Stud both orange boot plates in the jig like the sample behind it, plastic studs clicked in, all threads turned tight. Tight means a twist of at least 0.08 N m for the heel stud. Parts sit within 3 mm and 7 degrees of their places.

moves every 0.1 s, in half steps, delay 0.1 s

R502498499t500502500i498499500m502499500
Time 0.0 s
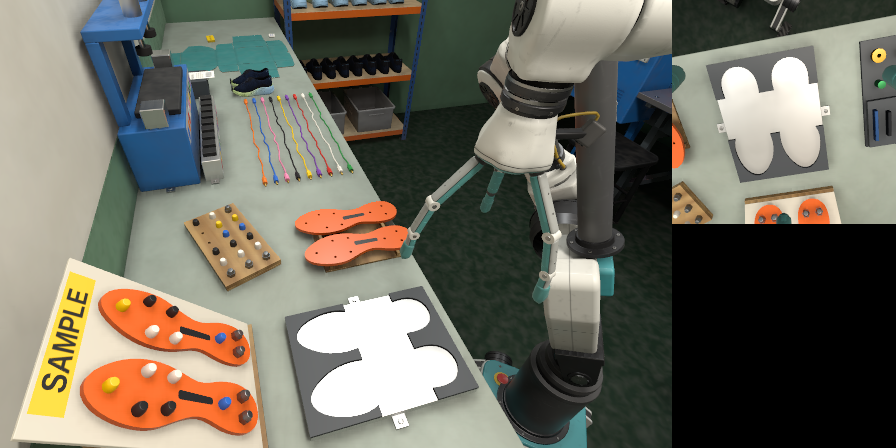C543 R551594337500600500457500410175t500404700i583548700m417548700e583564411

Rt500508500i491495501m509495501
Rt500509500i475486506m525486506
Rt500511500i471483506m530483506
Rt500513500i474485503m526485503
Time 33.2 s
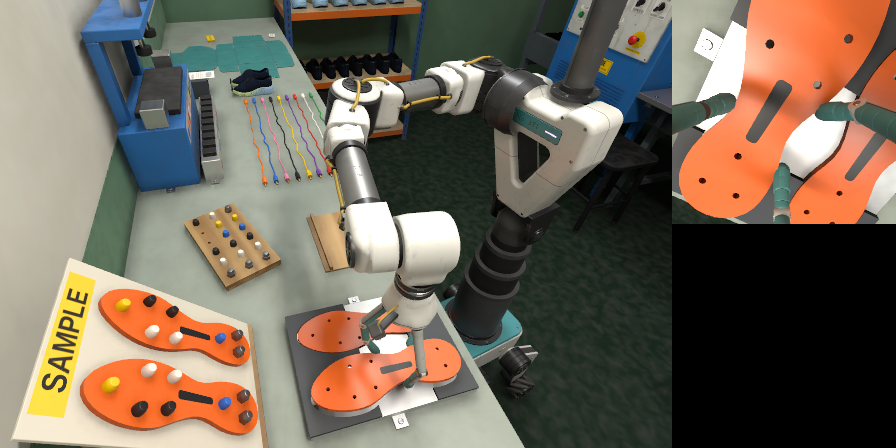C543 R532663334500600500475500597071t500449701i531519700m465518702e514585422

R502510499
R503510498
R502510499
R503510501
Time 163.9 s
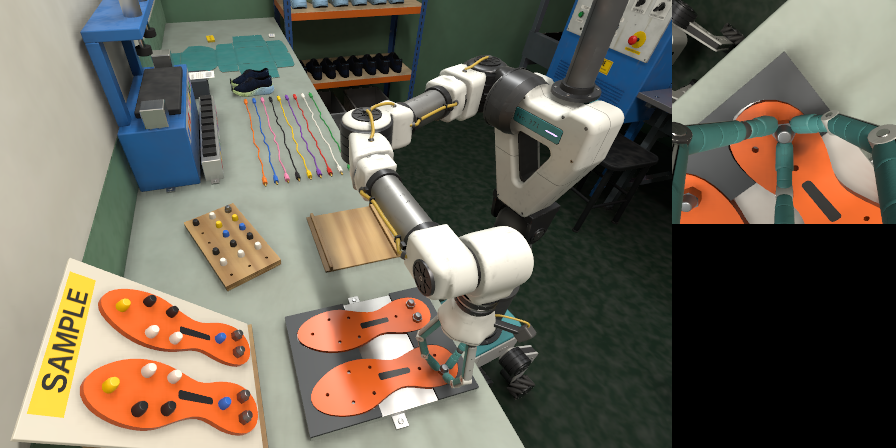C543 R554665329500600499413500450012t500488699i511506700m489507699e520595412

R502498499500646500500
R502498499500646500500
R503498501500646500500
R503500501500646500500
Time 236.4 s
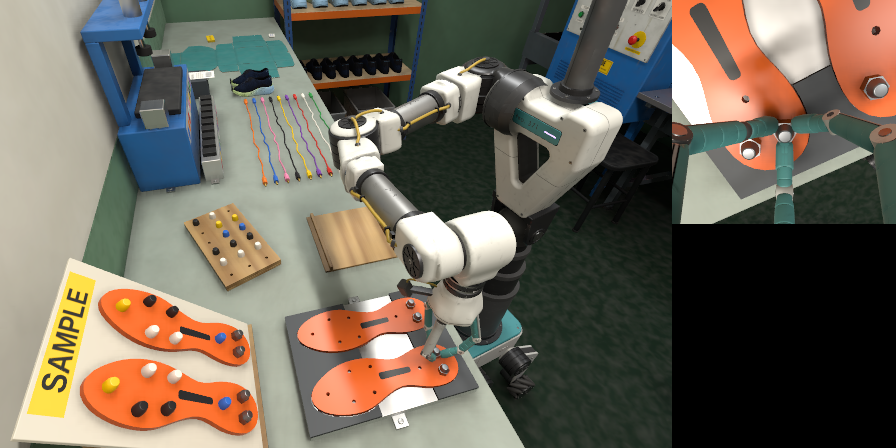C543 R552666338500600500571500571012t500488699i511507699m490507699e516602419

R502498499501546502500
R502498499500546500500
R502498499500546500500
R503498501500546500500i475488489m522483489
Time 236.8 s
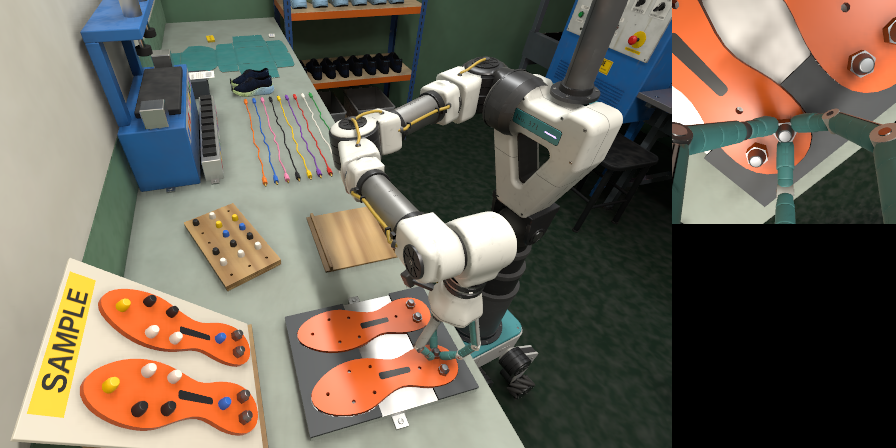C543 R552666338500600500588500548012t500488699i512506699m490507699e516603418

R503498501500546500500
R503498501500548500500i474490489m520482489
R502498499500548500500
R502498499500548500500
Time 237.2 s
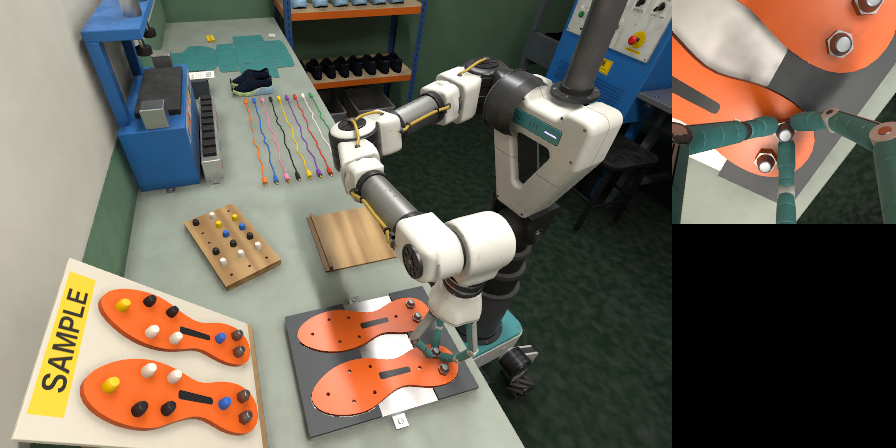C543 R552666338500600500598500522012t500488699i513505699m491508699e516603419

R502498499501540502500i473492489m519481489
R503498501501530502500
R503498501500522500500i471493489m518479490
R503498501500518500500
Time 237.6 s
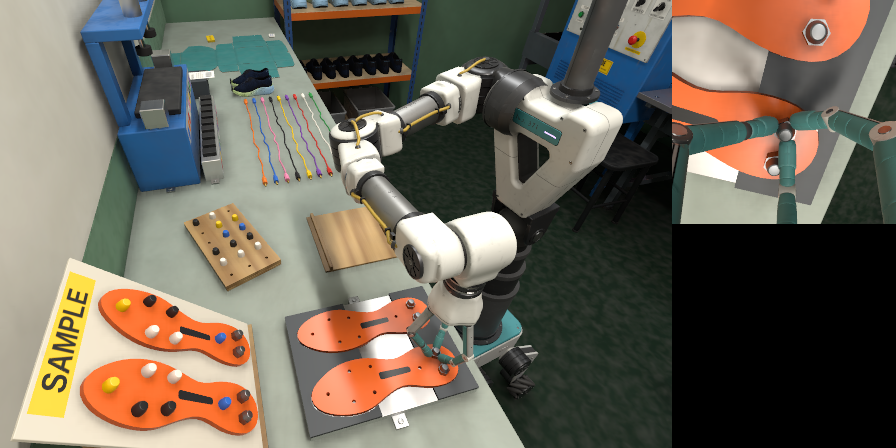C543 R552666338500600500600500500012t500488699i513505699m492508699e516604418

R503498501500516500500i471494488m517479489
R503498501500516500500
R503498501500498500500t501517494i471495489m517478489
hold
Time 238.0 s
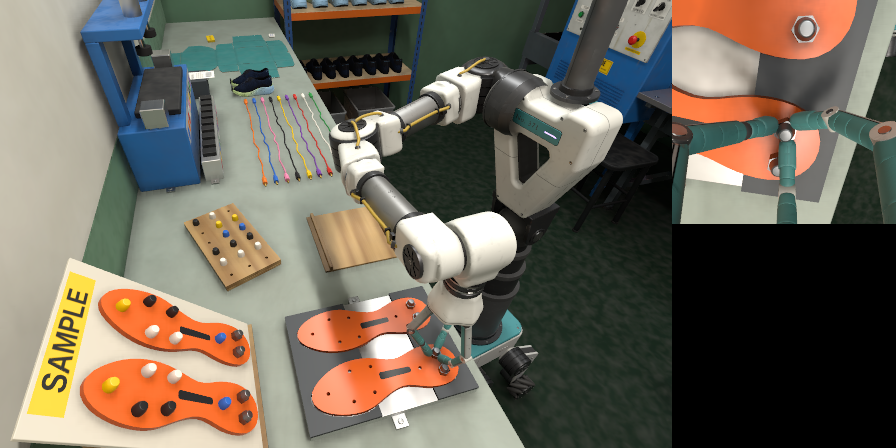C543 R552666338500600500600500491012t500488699i513505699m492508699e516604418

Ri470496488m516477489
hold
hold
Rt501512496i480494493m514486493
Rt500503499i494499498m504495498
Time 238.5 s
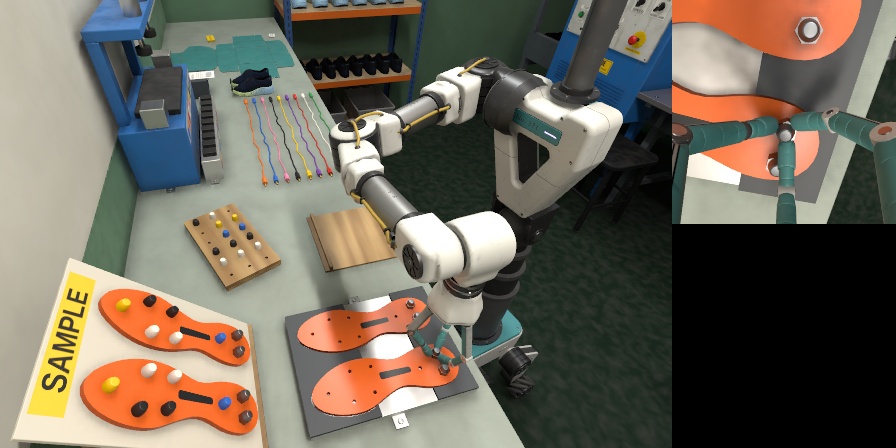C543 R552666338500600500600500495012t500488699i513505699m491508699e516604419

Rt500499500i500501500m499500500
Rt500499500i500501500m498500500
Rt500498500i501501500m498500500
Rt500498500i501502500m498500500
Rt500495500i504504500m495502500
Rt500495500i503503500m493502500
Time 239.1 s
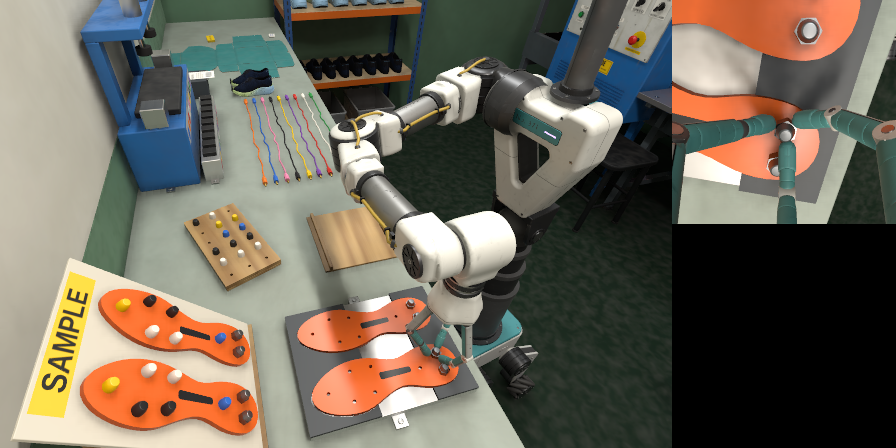C543 R552666338500600500600500495018t500485699i515506700m489510699e516604419

Ri501502500m493501500
Rm494500501
Rm493500501
Rm493500501
hold
R502490496m492499502
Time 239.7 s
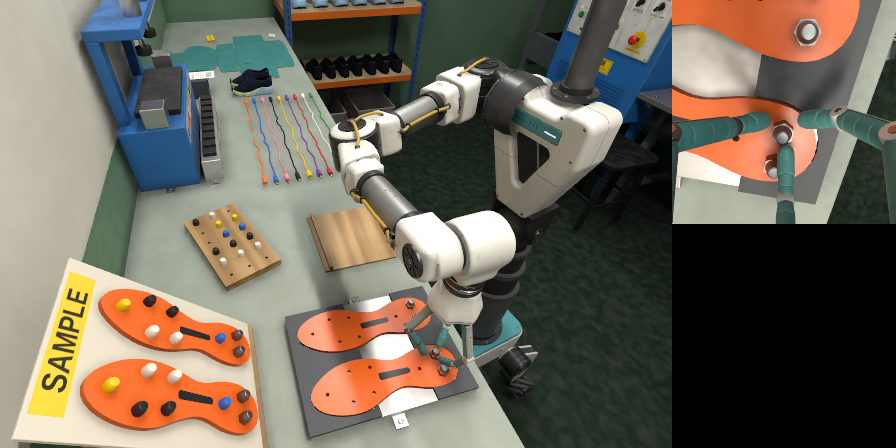C543 R552666338500600500600500495026t500480699i518510700m485511698e516604419

R501480497
R496462501500496500500m492499502
R488450511500490500500
R463450532500474500500
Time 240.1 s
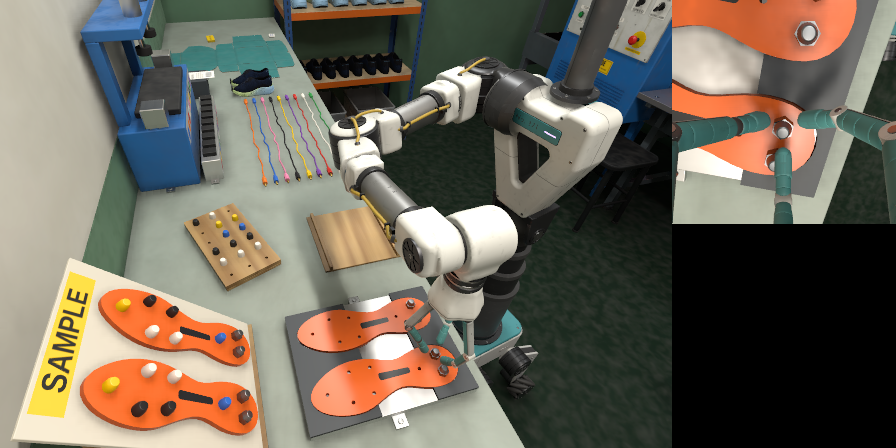C543 R551662338500600500600500496030t500480699i518510700m478510700e516602419

R438458555500458500500m503500499
R410472577500448500500m505500499
R393482593500444500500
R385492601500442500500
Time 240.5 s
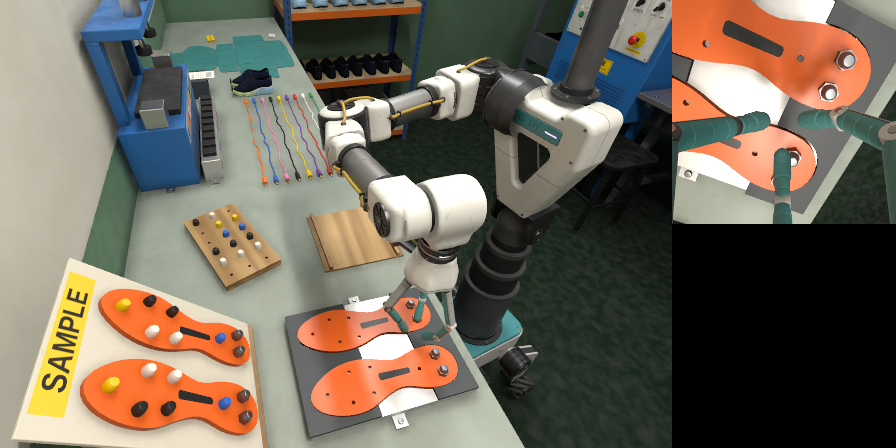C543 R540655348500600500598500520028t500480699i518510700m480510700e510599428

R381496603500442500500m501500500
R381498603500442500500
R381498603501442502500
R383498602501442502500
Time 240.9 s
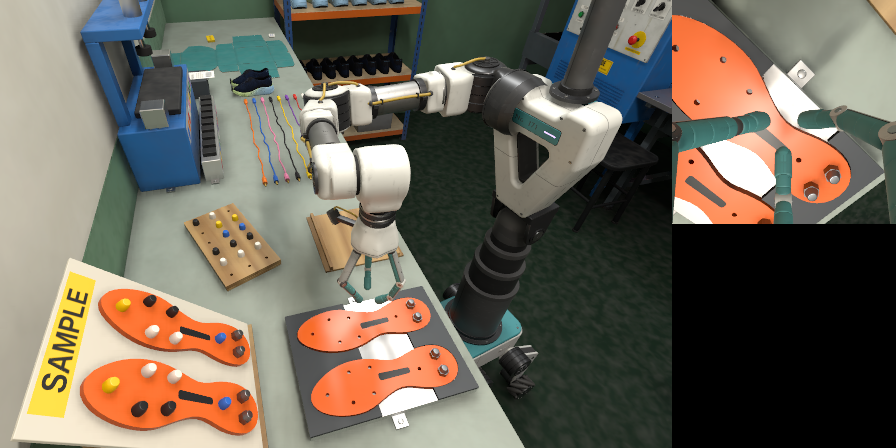C543 R518655366501600499585500552028t500480699i518510700m482510700e502598449

R383498602501442502500
R382498600501442502500
R382498600501442502500
R382498600501442502500
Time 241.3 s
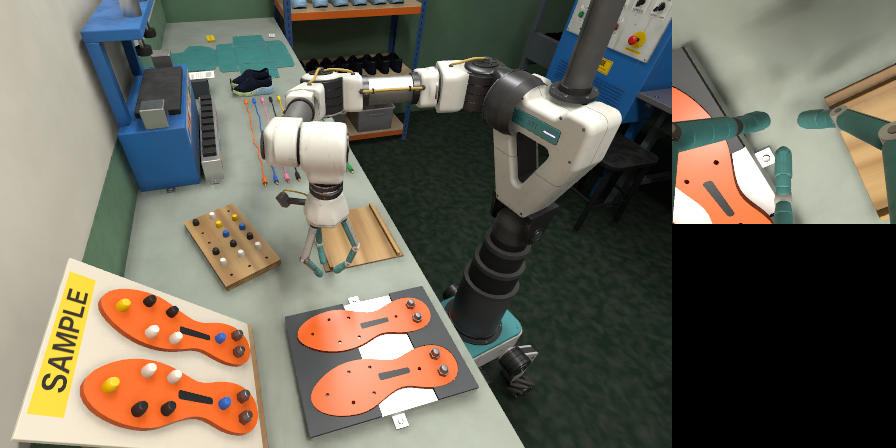C543 R497655383500600500563500578028t500480699i518510700m482510700e499598469

R383498602500442500500
R381498603500442500500
R383498602500442500500
R382498600501442502500
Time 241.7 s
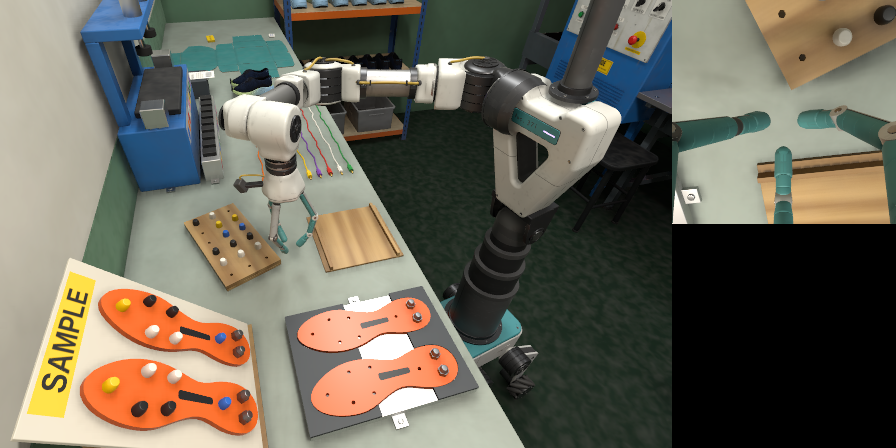C543 R476655401501600499533500595028t500480699i518510700m482510700e499597485

R385498598501442502500
R392500591499442503500
R404502583499442503500
R423504568499448503500
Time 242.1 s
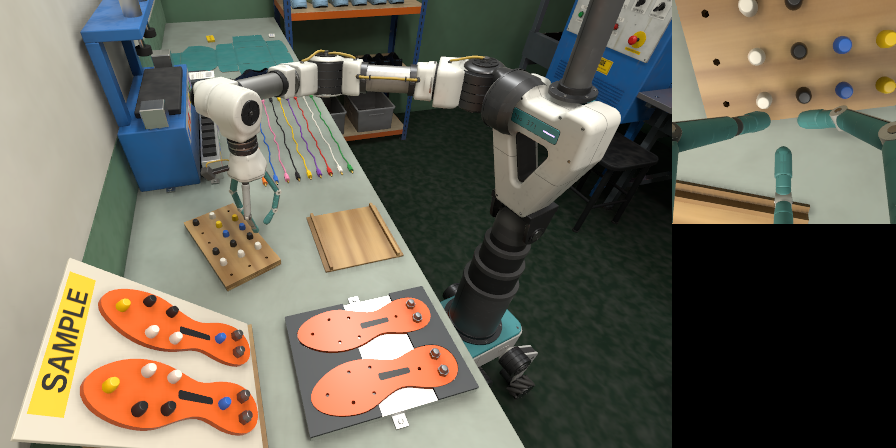C543 R456655418501600500499500600028t500480699i518510700m482510700e501596494

R441508552501458502500
R465514531501474502500
R484516516501486502500
R496512505
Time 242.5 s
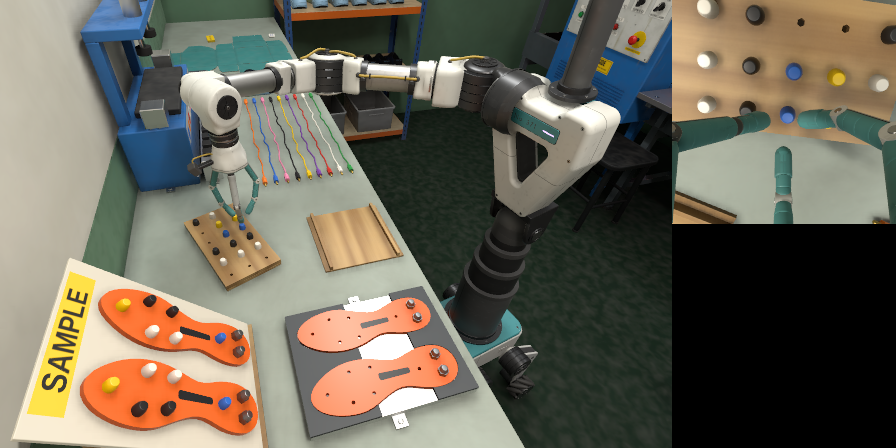C543 R446658427501600500476501597028t500480699i518510700m482510700e501596496

hold
hold
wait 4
R503496498
hold
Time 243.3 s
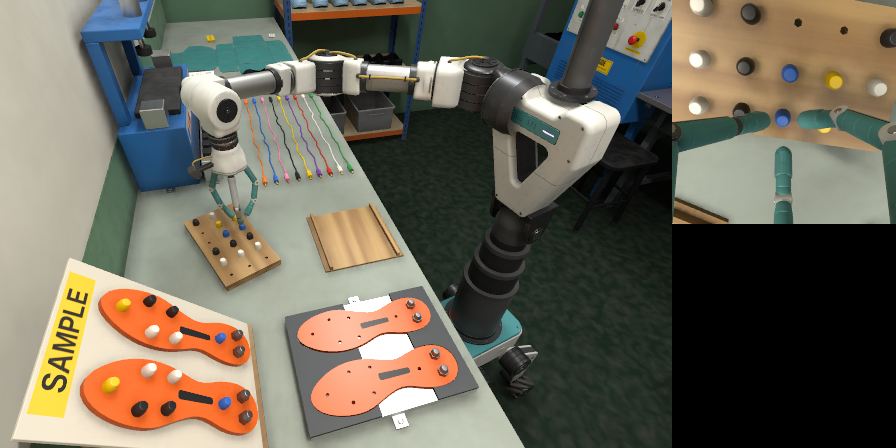C543 R446659427500600500475500597028t500480699i518510700m482510700e501596497

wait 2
R504510499
R506522498
R506532498
R504530499
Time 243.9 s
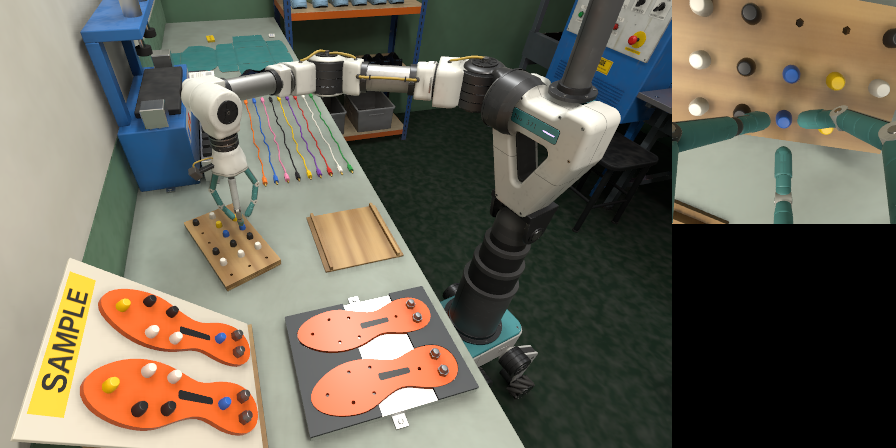C543 R446661427500600500475500597028t500480699i518510700m482510700e501597497

R504524499
R504518499
hold
hold
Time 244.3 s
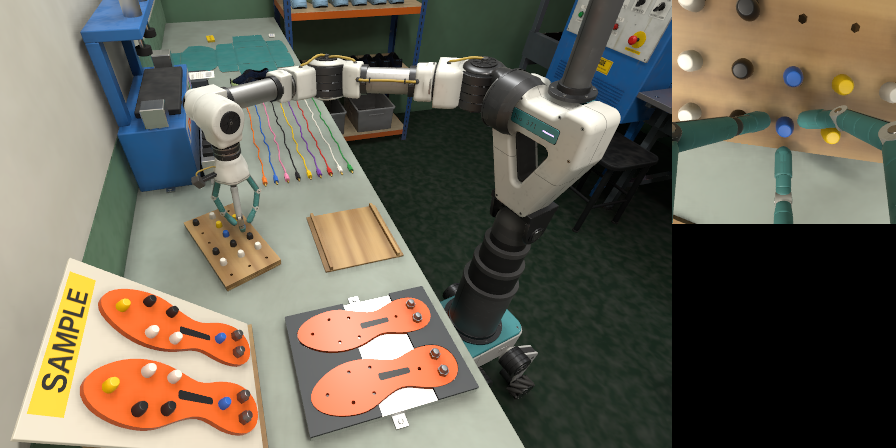C543 R446666427500600500475500597028t500480699i518510700m482510700e502599497

hold
hold
Rt500504500i495498500m505498500
hold
Rt500504500i495498500m505498500
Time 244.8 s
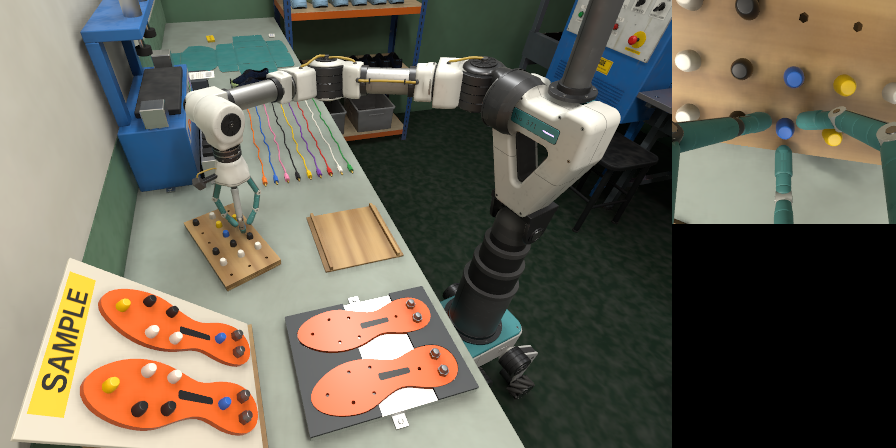C543 R446666427500600500475500597022t500482699i515509700m485509700e502600497

Rt500504500i496497500m505497500
Rt500504500i496497500m505497500
Rt500504501i500499500m505497500
Rt500502499i496498498m504498498
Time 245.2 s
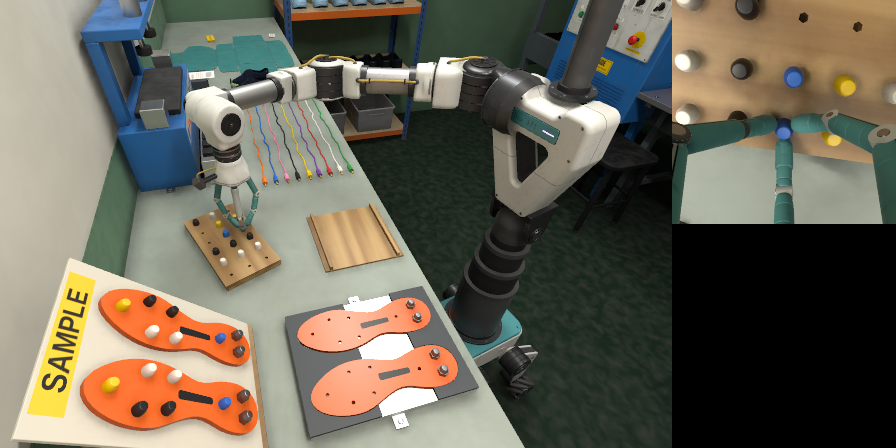C543 R446666427500600500475500597013t500487700i512507700m489506700e502600497

R502498499t500505497i490494496m508495496
Ri490495496
Ri492496497m507496497
Rt500505499
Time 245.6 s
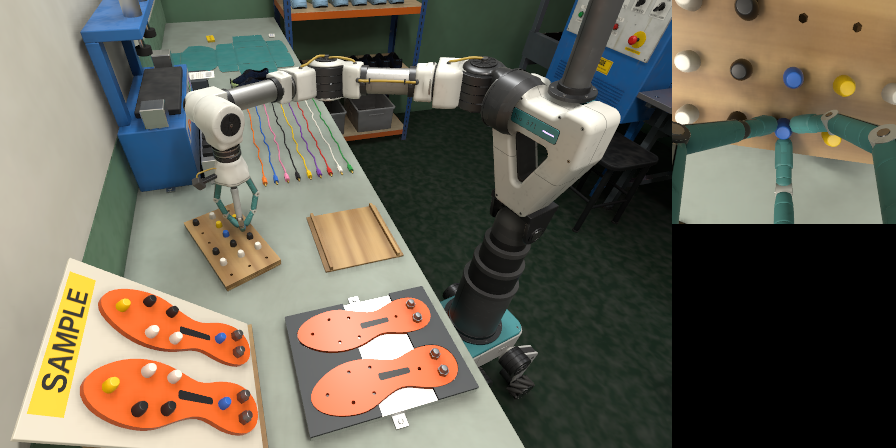C543 R446666427500600500475500597012t500487699i511506699m490506699e502600497

hold
R504494499
R504486499
R503472498
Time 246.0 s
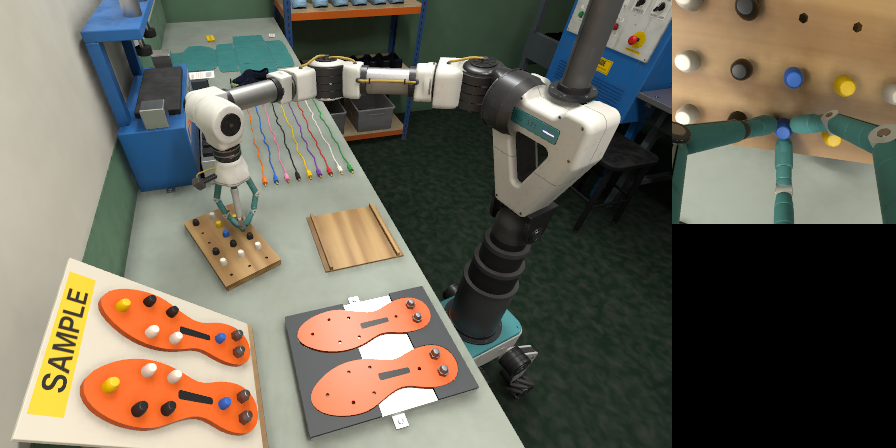C543 R446666427500600500475500597012t500487699i511506699m490506699e502600497

R507454496
R524446482
R550448464
R581458441
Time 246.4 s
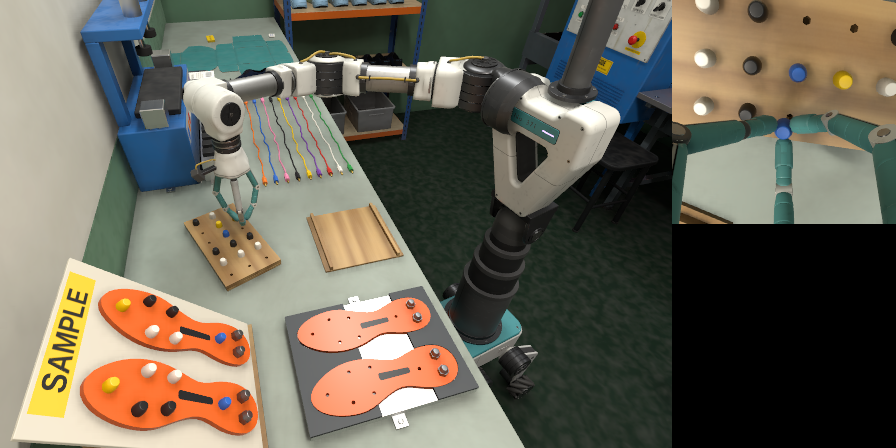C543 R448659425500600500475500597012t500487699i511506699m490506699e501597497

R605472420
R623484406
R631492401
R634496401
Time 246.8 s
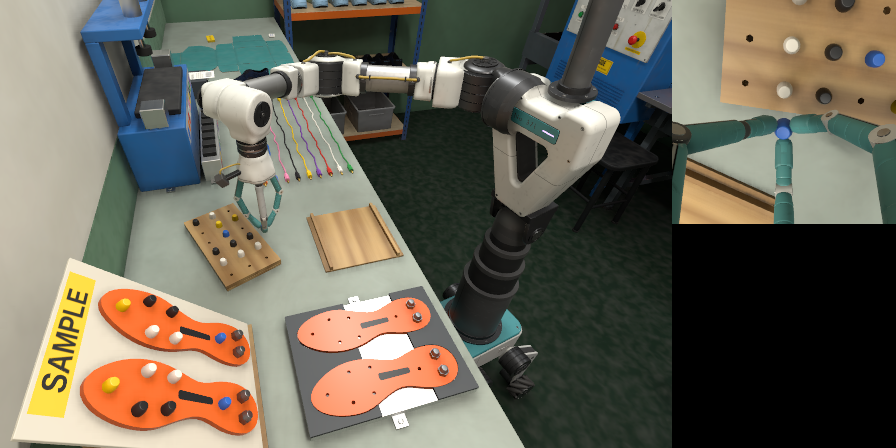C543 R466655412500600500475500597012t500487699i511506699m490506699e501596494

R632498402
R632498402
R632498402e493502421
R632498402e496500414
